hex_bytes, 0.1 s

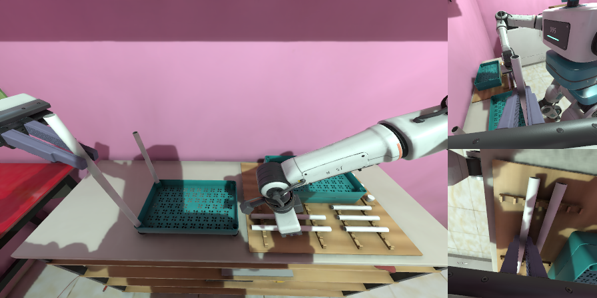R 212 491 204, 42 91 -1, 2 0 100, 13. L -260 189 203, 89 42 -17, -19 0 -98, 13. Base. Head 0 40. Camera 518, 0 64 77, 100 0 0

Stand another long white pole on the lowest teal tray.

800800800800800800FFF7E47FA80A7FE7EF7FBFF7800800800800800
